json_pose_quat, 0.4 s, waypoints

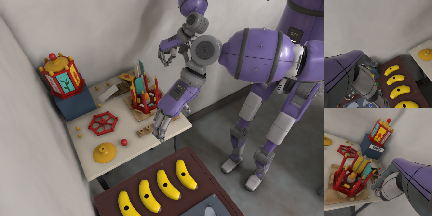R 354 -363 981, 11 -8 -99, 73 -67 14, 0, tips 15 45 122, 25 51 126, 5 51 126, -10 42 60. L 606 -7 1112, 0 0 -100, -100 0 0, 96, tips 15 12 123, 21 -106 124, 4 -106 125, -13 -107 122. Base. Camera 846 323 1632, -36 -56 -75, -79 61 -8
{"right": {"position": [0.354, -0.363, 0.981], "rotation": [0.059, 0.913, 0.401, 0.034], "gripper": 0.000, "thumb": [0.015, 0.045, 0.122], "index": [0.025, 0.051, 0.126], "middle": [0.005, 0.051, 0.126], "ring": [-0.010, 0.042, 0.060]}, "left": {"position": [0.606, -0.007, 1.112], "rotation": [0.001, 0.708, -0.707, -0.001], "gripper": 0.096, "thumb": [0.015, 0.012, 0.123], "index": [0.021, -0.106, 0.124], "middle": [0.004, -0.106, 0.125], "ring": [-0.013, -0.107, 0.122]}, "base": [0.000, 0.000, 0.000]}

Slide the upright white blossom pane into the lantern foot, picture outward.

{"right": {"position": [0.341, -0.392, 0.979], "thumb": [0.015, 0.041, 0.122], "index": [0.025, 0.053, 0.126], "middle": [0.005, 0.054, 0.126], "ring": [-0.010, 0.041, 0.062]}, "left": {"position": [0.605, -0.007, 1.114], "rotation": [0.000, 0.707, -0.707, 0.000]}}
